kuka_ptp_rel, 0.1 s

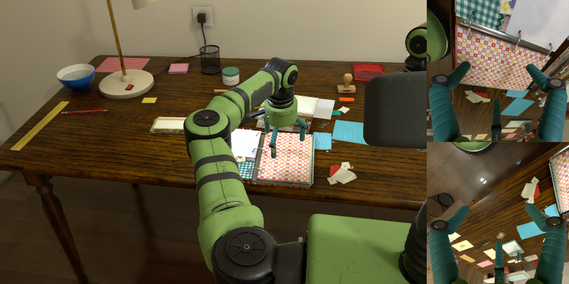R joints 103 16 -83 66 -82 105 -127, 545 -72 935, 0 0 -100, 0 100 0, 102. L joints 95 29 -91 60 90 -86 -13, 631 209 827, 13 -2 -99, 69 72 8, 102. Torso joints 560. Camera -276 153 1490, 78 21 -58, 21 -97 -7

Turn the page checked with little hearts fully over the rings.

L: PTP_REL {A1 -0.17, A2 -1.26, A3 0.33, A4 0.02, A5 0.29, A6 -0.63, A7 5.30}
